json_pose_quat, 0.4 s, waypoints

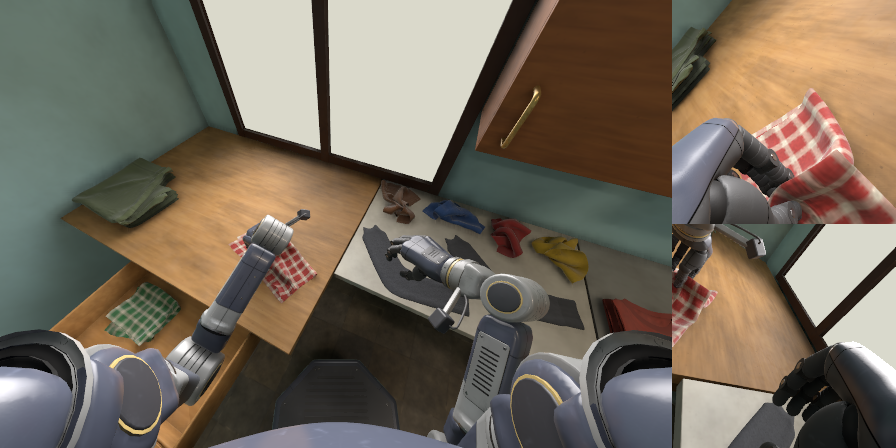R 361 -149 923, 28 19 -94, 77 54 34, 31, tips 15 24 124, 21 70 125, 4 70 125, -13 70 121, -28 72 109. L 477 204 814, 1 2 -100, -73 -68 -2, 0, tips 14 -38 123, 21 -53 126, 4 -53 126, -13 -49 122, -28 -49 109. Base. Head 0 52. Camera 107 0 1407, 62 0 -79, 0 -100 0
{"right": {"position": [0.361, -0.149, 0.923], "rotation": [0.079, 0.456, 0.874, 0.151], "gripper": 0.031, "thumb": [0.015, 0.024, 0.124], "index": [0.021, 0.070, 0.125], "middle": [0.004, 0.070, 0.125], "ring": [-0.013, 0.070, 0.121], "little": [-0.028, 0.072, 0.109]}, "left": {"position": [0.477, 0.204, 0.814], "rotation": [0.011, -0.916, 0.401, -0.003], "gripper": 0.000, "thumb": [0.014, -0.038, 0.123], "index": [0.021, -0.053, 0.126], "middle": [0.004, -0.053, 0.126], "ring": [-0.013, -0.049, 0.122], "little": [-0.028, -0.049, 0.109]}, "base": [0.000, 0.000, 0.000], "head": [0.001, 0.906]}

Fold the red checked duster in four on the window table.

{"right": {"position": [0.362, -0.149, 0.923], "gripper": 0.032, "thumb": [0.015, 0.023, 0.125]}, "left": {"position": [0.478, 0.204, 0.839], "rotation": [0.017, -0.916, 0.400, -0.005], "thumb": [0.020, -0.073, 0.105], "index": [0.019, -0.031, 0.115], "middle": [0.005, -0.041, 0.120], "ring": [-0.013, -0.047, 0.121], "little": [-0.028, -0.050, 0.109]}}
